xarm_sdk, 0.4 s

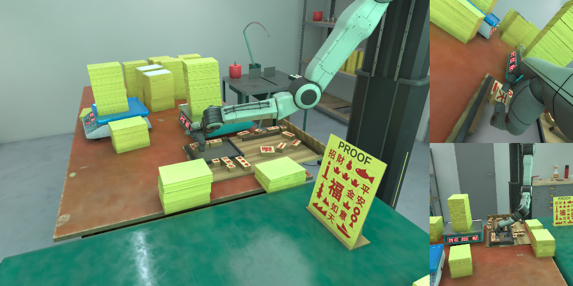R 536 -438 838, -6 -22 -97, -23 -94 23, 13, tips 23 34 128, 24 78 130, 8 54 76, -13 51 68. Base. Camera 1111 614 1439, -48 -76 -44, -83 55 -4
arm.set_servo_cartesian([535.6, -437.6, 838.0, 166.6, 0.0, -13.9])
arm.set_gripper_position(94)
arm.move_thumb(22.6, 34.3, 128.3)
arm.move_index(23.7, 77.7, 130.5)
arm.move_middle(8.2, 54.5, 75.9)
arm.move_ring(-13.4, 51.3, 67.6)
base.move(0.0, 0.0, 0.0)

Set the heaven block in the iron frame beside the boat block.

arm.set_servo_cartesian([534.1, -437.3, 831.6, 165.7, -0.3, -13.9])
arm.set_gripper_position(0)
arm.move_thumb(23.4, 43.4, 125.1)
arm.move_index(25.4, 67.4, 126.1)
arm.move_middle(8.2, 53.7, 76.5)
arm.move_ring(-13.4, 50.5, 68.0)
